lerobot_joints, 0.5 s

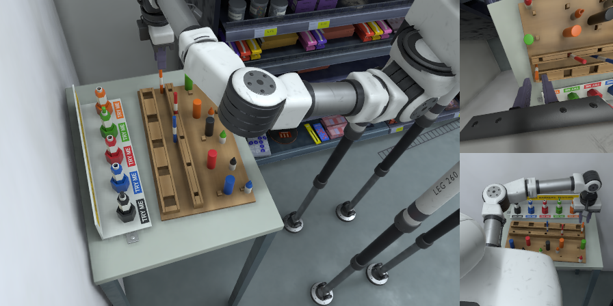R joints -10 101 88 91 79 92 96, 684 -321 126, 0 1 -100, -5 100 1, 22. Torso joints 635. Base. Camera 787 392 776, -25 -52 -82, -95 28 11
{"j1.pos": -10.2, "j2.pos": 100.7, "j3.pos": 88.3, "j4.pos": 91.1, "j5.pos": 79.4, "j6.pos": 91.9, "j7.pos": 95.8, "grip.pos": 20, "t1.pos": 635.1, "forward.pos": 0.0, "left.pos": 0.0, "turn_left.pos": 0.0}

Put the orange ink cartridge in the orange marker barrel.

{"j1.pos": -10.2, "j2.pos": 100.1, "j3.pos": 88.7, "j4.pos": 91.1, "j5.pos": 79.9, "j6.pos": 91.4, "j7.pos": 95.9, "grip.pos": 20, "t1.pos": 635.0, "forward.pos": 0.0, "left.pos": 0.0, "turn_left.pos": 0.0}
